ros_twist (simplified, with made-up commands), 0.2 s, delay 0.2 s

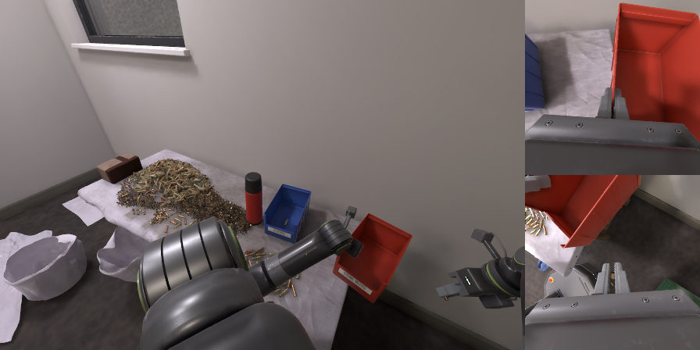R 617 106 225, -7 32 -95, 90 -38 -19, 7. L 549 351 164, 63 19 -76, 31 -95 2, 3. Camera 96 81 761, 36 73 -57, 89 -45 0

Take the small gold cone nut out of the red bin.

right_twist: {linear: {x: -0.026, y: 0.097, z: 0.018}, angular: {x: 0.50, y: 0.36, z: -0.28}}
right_gripper: {position: 0.000}
left_twist: {linear: {x: -0.077, y: 0.200, z: 0.015}, angular: {x: -0.04, y: -0.02, z: 0.58}}
left_gripper: {position: 0.000}
